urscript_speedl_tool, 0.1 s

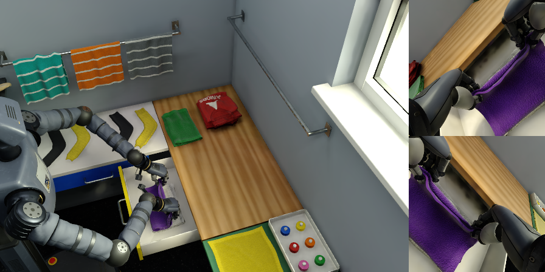R -171 1637 1057, -1 100 -1, 84 1 54, 1, tips 16 38 125, 22 54 127, 3 53 125, -11 44 119, -27 49 110. L -228 1637 1228, -1 100 0, -100 -1 -8, 1, tips 15 -37 125, 20 -55 125, 1 -52 126, -13 -47 121, -27 -49 110. Base. Camera 2397, 0 73 69, 100 1 0

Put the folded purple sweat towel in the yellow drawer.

speedl(in_tool([-0.012, 0.048, 0.064, 0.10, 0.02, 0.00]), a=5) # right
rq_move(255) # right
set_thumb([0.000, 0.000, 0.000]) # right
set_index([0.000, 0.000, 0.000]) # right
set_middle([0.000, 0.000, 0.000]) # right
set_ring([0.000, 0.000, 0.000]) # right
set_little([0.000, 0.000, 0.000]) # right
speedl(in_tool([-0.010, -0.045, 0.063, -0.11, -0.01, 0.00]), a=5) # left
rq_move(255) # left
set_thumb([0.000, 0.000, 0.000]) # left
set_index([0.000, 0.000, 0.000]) # left
set_middle([0.000, 0.000, 0.000]) # left
set_ring([0.000, 0.000, 0.000]) # left
set_little([0.000, 0.000, 0.000]) # left
set_base([0.000, 0.000, 0.00])
